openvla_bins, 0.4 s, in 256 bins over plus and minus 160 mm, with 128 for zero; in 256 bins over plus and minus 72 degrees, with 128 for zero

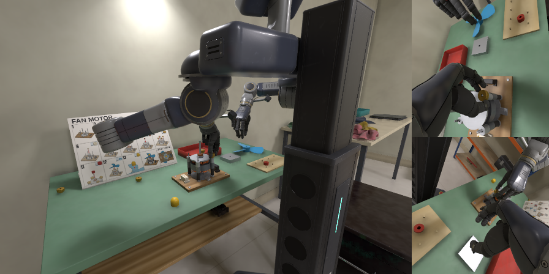R 182 -12 952, 2 97 26, -55 23 -81, 40, tips 15 19 124, 24 74 125, 6 74 125, -10 41 66, -21 39 59. L 27 67 805, -6 98 18, -32 15 -94, 25, tips 15 -26 125, 24 -67 126, 7 -66 126, -10 -40 65, -21 -39 59. Base. Camera 388, -2 -97 -26

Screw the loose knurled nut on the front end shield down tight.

128 128 128 128 128 128 105 128 128 128 128 128 128 128 128 128 128 128 128 128 128 128 128 128 128 128 130 128 46 128 128 128 128 134 128 128 133 128 128 128 128 128 128 129 128 128 128
